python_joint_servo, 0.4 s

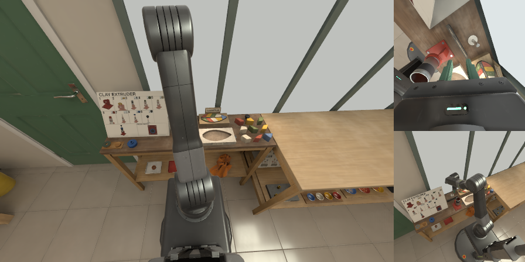R joints -12 37 82 0 61 126, 570 40 192, 0 0 -100, 91 -41 -1, 32. Torso joints 478. Base. Camera -90 -3 717, 66 -3 -76, -4 -100 0
arm.servo_j([-0.204, 0.637, 1.436, 0.005, 1.070, 2.196])
arm.gripper.move(0.032)
torso.move(0.478)
base.move(0.000, 0.000, 0.000)

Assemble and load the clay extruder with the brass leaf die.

arm.servo_j([-0.173, 0.808, 1.274, 0.004, 1.058, 2.150])
